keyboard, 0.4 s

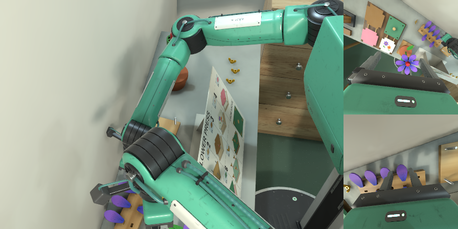R -134 1065 653, -18 98 7, 32 -1 95, 45. L -25 680 309, 0 100 0, -13 0 99, 110. Base. Camera 1143, 0 77 64, 100 0 0

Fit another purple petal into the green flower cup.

R> a1 f24 w3
